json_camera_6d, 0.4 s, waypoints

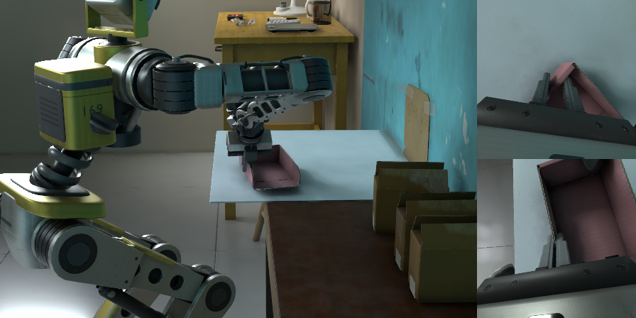R 22 19 2090, -5 63 78, 99 -6 11, 3. L 73 -30 2212, 50 79 35, 61 -4 -79, 24. Base. Camera 631, -1 -96 -28
{"right": {"position": [0.022, 0.019, 2.090], "rotation": [-0.114, -0.777, 0.619, 0.992, -0.058, 0.110], "gripper": 0.003}, "left": {"position": [0.073, -0.030, 2.212], "rotation": [0.611, -0.611, 0.503, 0.612, -0.038, -0.790], "gripper": 0.024}, "base": [0.000, 0.000, 0.000]}

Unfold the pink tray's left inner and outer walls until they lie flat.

{"right": {"position": [0.021, 0.021, 2.090], "rotation": [-0.089, -0.774, 0.627, 0.995, -0.038, 0.094], "gripper": 0.000}, "left": {"position": [0.070, -0.040, 2.211], "rotation": [0.627, -0.688, 0.365, 0.524, 0.027, -0.851], "gripper": 0.074}, "base": [0.000, 0.000, 0.000]}
